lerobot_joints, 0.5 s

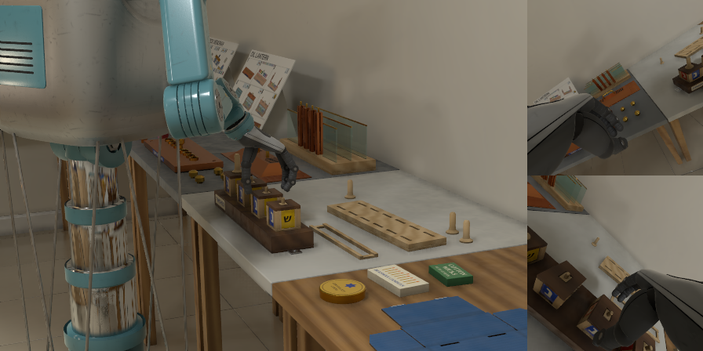R joints -25 25 -26 126 -27 -77 71, 261 -248 98, 0 0 -100, 84 -54 0, 66, tips 15 5 124, 21 86 125, 4 86 126. L joints -18 73 -11 130 43 -38 32, 338 285 217, 0 -15 -99, -94 34 -5, 12, tips 15 -33 124, 21 -60 126, 4 -61 125. Torso joints 437. Base. Camera -1142 -1380 553, 75 61 -23, 63 -78 -3
{"right_j1.pos": -24.7, "right_j2.pos": 25.3, "right_j3.pos": -25.5, "right_j4.pos": 126.3, "right_j5.pos": -26.6, "right_j6.pos": -76.9, "right_j7.pos": 70.9, "right_grip.pos": 69, "right_thumb_x.pos": 15.2, "right_thumb_y.pos": 4.9, "right_thumb_z.pos": 124.4, "right_index_x.pos": 21.1, "right_index_y.pos": 86.4, "right_index_z.pos": 125.5, "right_middle_x.pos": 3.9, "right_middle_y.pos": 86.3, "right_middle_z.pos": 125.8, "left_j1.pos": -17.8, "left_j2.pos": 72.5, "left_j3.pos": -11.0, "left_j4.pos": 129.9, "left_j5.pos": 43.2, "left_j6.pos": -38.2, "left_j7.pos": 32.0, "left_grip.pos": 13, "left_thumb_x.pos": 15.2, "left_thumb_y.pos": -33.2, "left_thumb_z.pos": 124.2, "left_index_x.pos": 21.3, "left_index_y.pos": -60.4, "left_index_z.pos": 125.6, "left_middle_x.pos": 4.4, "left_middle_y.pos": -60.6, "left_middle_z.pos": 125.0, "t1.pos": 437.0, "forward.pos": 0.0, "left.pos": 0.0, "turn_left.pos": 0.0}

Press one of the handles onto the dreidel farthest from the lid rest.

{"right_j1.pos": -24.5, "right_j2.pos": 26.2, "right_j3.pos": -25.5, "right_j4.pos": 130.3, "right_j5.pos": -25.5, "right_j6.pos": -80.6, "right_j7.pos": 69.6, "right_grip.pos": 75, "right_thumb_x.pos": 15.3, "right_thumb_y.pos": 3.4, "right_thumb_z.pos": 124.4, "right_index_x.pos": 21.1, "right_index_y.pos": 90.2, "right_index_z.pos": 125.4, "right_middle_x.pos": 3.9, "right_middle_y.pos": 90.2, "right_middle_z.pos": 125.7, "left_j1.pos": -17.6, "left_j2.pos": 72.3, "left_j3.pos": -11.3, "left_j4.pos": 129.7, "left_j5.pos": 43.1, "left_j6.pos": -38.1, "left_j7.pos": 31.8, "left_grip.pos": 12, "left_thumb_x.pos": 15.3, "left_thumb_y.pos": -32.7, "left_thumb_z.pos": 124.2, "left_index_x.pos": 21.3, "left_index_y.pos": -61.1, "left_index_z.pos": 125.6, "left_middle_x.pos": 4.4, "left_middle_y.pos": -60.7, "left_middle_z.pos": 125.0, "t1.pos": 438.3, "forward.pos": 0.0, "left.pos": -0.1, "turn_left.pos": 0.0}
